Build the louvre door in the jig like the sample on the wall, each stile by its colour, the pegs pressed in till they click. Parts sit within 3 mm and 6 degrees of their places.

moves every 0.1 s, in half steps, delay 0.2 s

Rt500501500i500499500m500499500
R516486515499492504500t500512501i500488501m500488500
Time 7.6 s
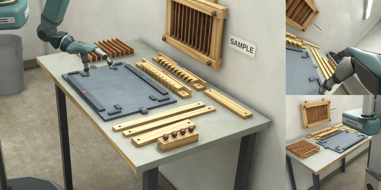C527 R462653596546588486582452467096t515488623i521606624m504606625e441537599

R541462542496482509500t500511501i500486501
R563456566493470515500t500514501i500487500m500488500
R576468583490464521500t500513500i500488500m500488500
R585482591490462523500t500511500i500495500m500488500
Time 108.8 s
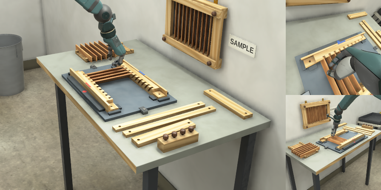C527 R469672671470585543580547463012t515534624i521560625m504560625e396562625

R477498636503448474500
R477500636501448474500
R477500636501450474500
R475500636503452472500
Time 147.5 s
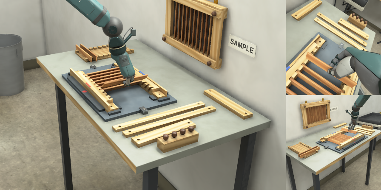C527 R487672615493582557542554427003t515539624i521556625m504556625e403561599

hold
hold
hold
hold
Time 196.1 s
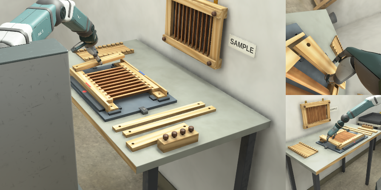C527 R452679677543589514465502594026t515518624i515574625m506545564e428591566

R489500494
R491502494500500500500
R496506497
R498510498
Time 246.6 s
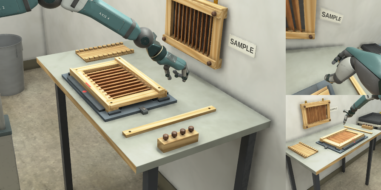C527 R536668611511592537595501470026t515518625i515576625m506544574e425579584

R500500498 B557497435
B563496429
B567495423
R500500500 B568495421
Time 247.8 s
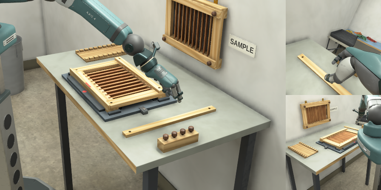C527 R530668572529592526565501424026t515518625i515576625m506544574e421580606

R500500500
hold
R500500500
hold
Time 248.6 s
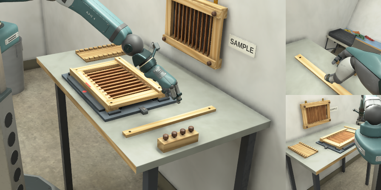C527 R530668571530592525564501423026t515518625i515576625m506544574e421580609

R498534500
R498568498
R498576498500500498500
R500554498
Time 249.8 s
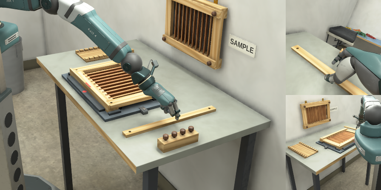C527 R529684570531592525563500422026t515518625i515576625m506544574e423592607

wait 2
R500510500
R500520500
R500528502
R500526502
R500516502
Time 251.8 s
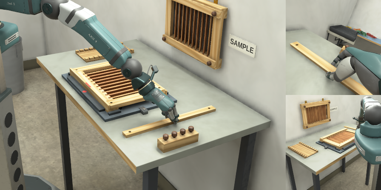C527 R529690571531592525563500422014t515527624i515567625m506544574e423596607

Rm500500497
Rm500500497
Rm500500497
hold
R500494500m500500497
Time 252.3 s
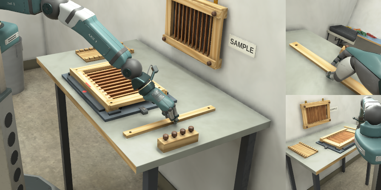C527 R529690571531592525563500422013t515528624i515567625m506544568e423596607

R500466500
R500434500m500500497
R498412500
R498412500
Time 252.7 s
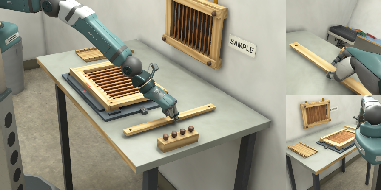C527 R529685571531592525563500422013t515528624i515567625m506544566e423594607

R500430500m500501498
R500452500
R500474500
hold
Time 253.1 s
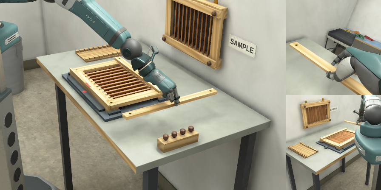C527 R529670570531592525563500422013t515528624i515567625m506544563e421581608

hold
hold
B499500501
B494500504
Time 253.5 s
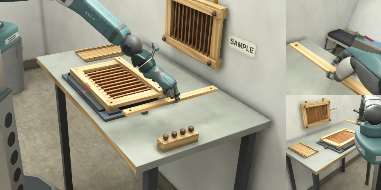C527 R529668570531592525563500422013t515528624i515567625m506545562e421579608

B488500508
R500500500 B481500511
B475500512
B468500515
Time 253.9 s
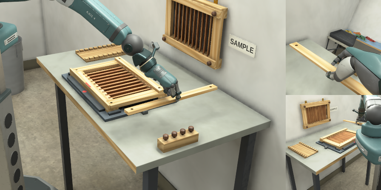C527 R530668573530592526565500424013t515528624i515567625m506545562e421579608

B462500518
B457500523
R500500500 B452500528
B446500533
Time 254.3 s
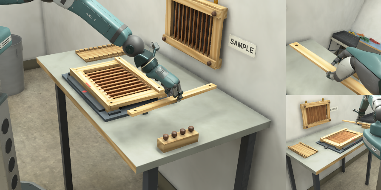C527 R531668573528592528570500429013t515528624i515567625m506545562e420579601

B441499537
B437499542
R500498502 B434499546
B431499549
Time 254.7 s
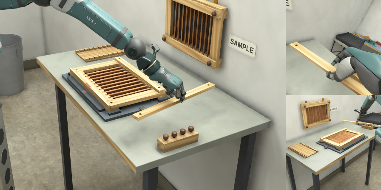C527 R533668571525592531578500437013t515528624i515567625m506545562e419579588

B428498553
B425497556
B424497558
B423497557
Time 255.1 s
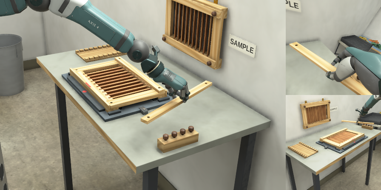C527 R536668570521592534586500448013t515528624i515567625m506545562e421579571

B423497557
B422496558
R500500500 B423496558
B424496556
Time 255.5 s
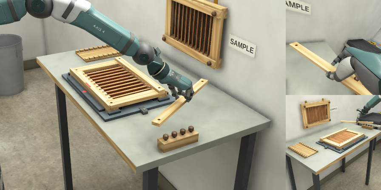C527 R539668570515592537593500463013t515528624i515567625m506545562e425579552

B426497554
B428497552
B431497551
B434497549
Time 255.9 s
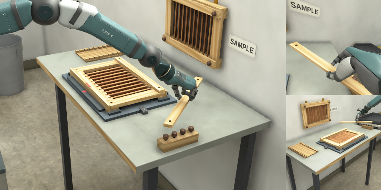C527 R542668571508592539598500480013t515528624i515567625m506545562e434579532

Rt500509498 B438497546
B443498541
R500500502 B447498538
B452498534
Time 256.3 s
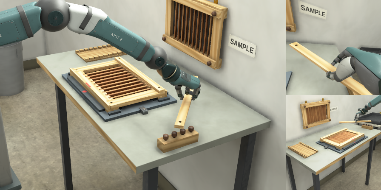C527 R543668572504592540600500492013t515528624i515567625m506545562e440579522

R500500500 B458498531
B464499525
R500500500 B470499520
B477499516
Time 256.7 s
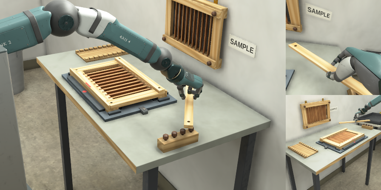C527 R545668573499592540600500502013t514528624i515567625m506545562e449579511

R500500500 B483499513
B490499508
hold
R498498500
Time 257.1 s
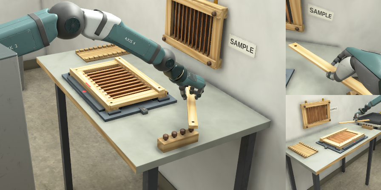C527 R546668573498592540600500506013t514528624i515567625m506545562e452579508

hold
hold
hold
hold
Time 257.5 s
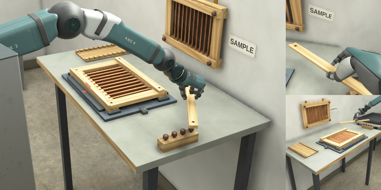C527 R546668573498592540600500506013t514528624i515567625m506545562e452579507

R462480521500494502500 B500500500
R423464543497488504500
R394466560497482504500
R382486566495480505500
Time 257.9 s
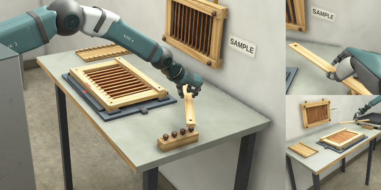C527 R539664577496592539600501510013t514528624i515567625m506545562e449573509

R377498573495480505500
R375500575495478505500
R373498574495478505500
R375498573495478505500
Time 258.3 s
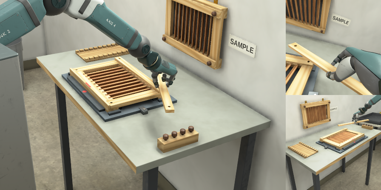C527 R515663591488593535597504523013t514528624i515567625m506545562e439563515

R375500573495478505500
R375500573495476505500
R373500572495476505500
R373498572495476505500
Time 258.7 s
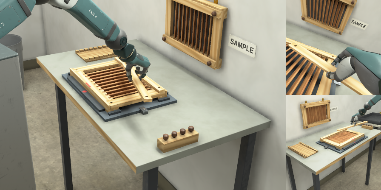C527 R492663603481593530593508536013t514528624i515567625m506545562e432560520

R375498573495476503500
R379500572495476503500
R393512562495480503500
R411524551495484503500
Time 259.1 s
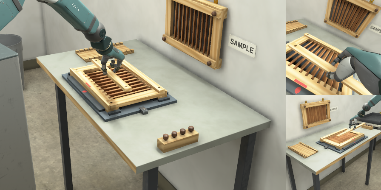C527 R467663617474594522585511551013t514528624i515567625m506545562e422558527

R448532531498490502500
R475532512
R493518503
hold
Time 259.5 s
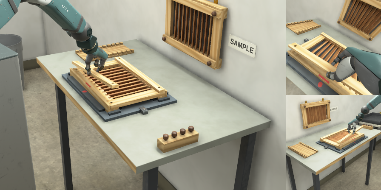C527 R452668625471594517579514559013t514528624i515567625m506545562e415562533

hold
hold
hold
hold
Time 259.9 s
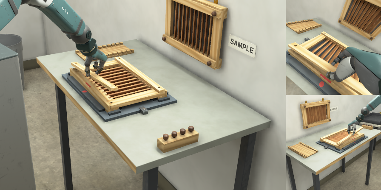C527 R452670625471594517579514559013t514528624i515567625m506545562e415563534

hold
R503504496
R503510494500502500500t502509498
R503520494
R500526498
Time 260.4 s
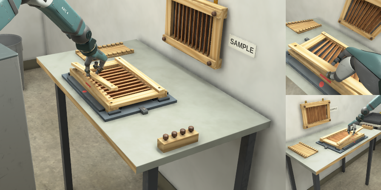C527 R452670625471594517580514559013t514528624i515567625m506545562e415564534

R500532500
R500530500
R498522500
R498514498
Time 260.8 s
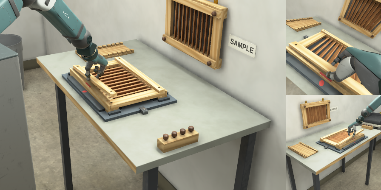C527 R452676625471594517580514558013t515528624i515567625m506545562e416567535

hold
hold
hold
R500488500
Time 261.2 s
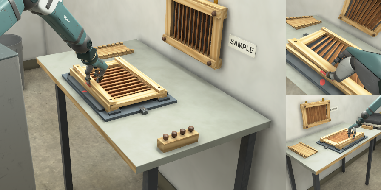C527 R452678624471594518580514558013t515527624i515567625m506545562e416568536

R500476500
R500468500
R500468500
R502468500
R502470500
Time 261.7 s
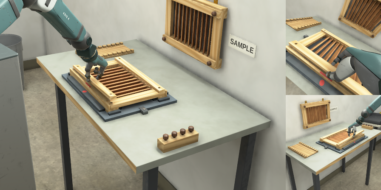C527 R452674624471594518580514558013t515527624i515567625m506545562e416566535

R500480500
hold
hold
hold
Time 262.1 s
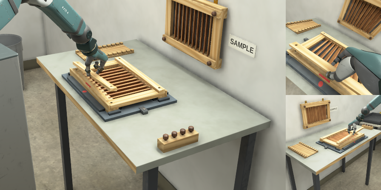C527 R452669625471594518580514558013t515528624i515567625m506545562e415562533

hold
hold
hold
R500504500498498498500
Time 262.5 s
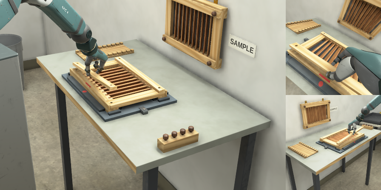C527 R452669625471594518580514558013t515528624i515567625m506545562e415562533

R500510502498494498500
R500518502
R500522500
R500522500500500500500
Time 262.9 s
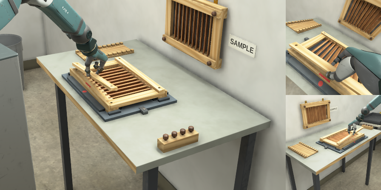C527 R452670625471594516579514560013t515528624i515567625m506545562e415563533

R498524498
R498524500
R500522500
R500518500
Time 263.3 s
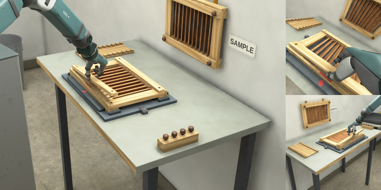C527 R452675625471594516579514560013t515527624i515567625m506545562e416567535

R500512498
hold
hold
R500502500t500505499i501495499
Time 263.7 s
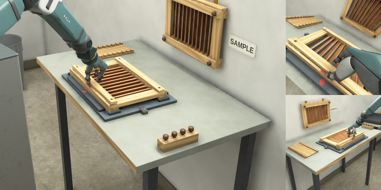C527 R452678625471594516579514560013t515527624i515567625m506545562e416569536

Rt499500500i500499500
Rt500498500i500502500
Rt500496500i500505500
Rt500496500i500505500
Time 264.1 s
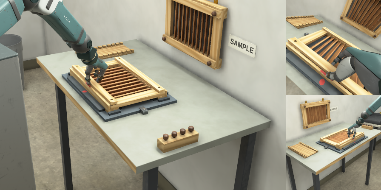C527 R452678625471594516579514560015t515526624i515567625m506545562e416569536

Ri500503500m500500501
Rm500499505
Rm500498507
R498500500m500498508
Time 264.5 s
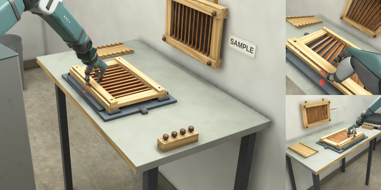C527 R452679625471594516579514560021t515522625i515572625m506545563e416569536

R494500497m500500506
R492500497m500501504
R492498497m500500502
R494500497m500500502
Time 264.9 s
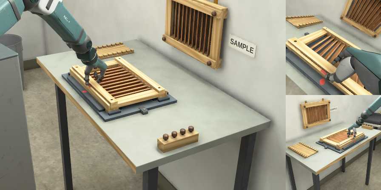C527 R451679624471594516579514560021t515522625i515572625m506543572e416568536

hold
hold
hold
R508458499
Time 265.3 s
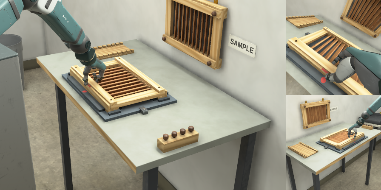C527 R451679624471594516578514560021t515522625i515573625m506543574e416568536

R521422494498498498500t501501500i500499500
R555428475497498491500t501505499i501496499m500500499
R587470455496496487500t500502500i500497500m500501500
R608496444495496485500t500504500i500497500
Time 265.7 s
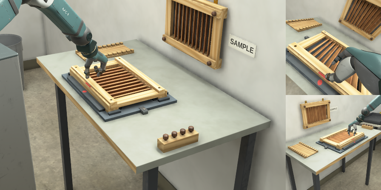C527 R454669623473595515578513561021t515522625i515572625m506543574e416563533

R612500443493496484500t500506499i500494499m500500498
R613500439493494484500t500502500i500498500m499500500
R613500439493494484500t500498500i500501500m500500501
R613502439493494484500
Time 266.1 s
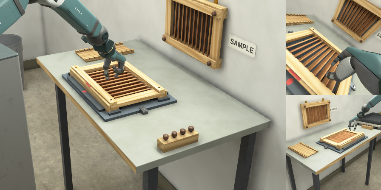C527 R475667612482598511578507563012t515528624i516567625m506544573e423561528

R613502439491494484500
R612500441491494484500
R606500444493496484500t500499500
R583502456494496489500
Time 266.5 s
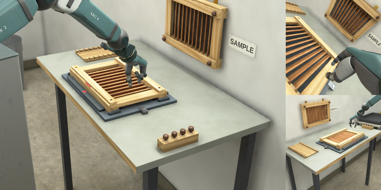C527 R498667600493600504575503566016t515525624i516569625m506544574e432564523

R556500470496498491500
R528500483497498495500
hold
R502500498
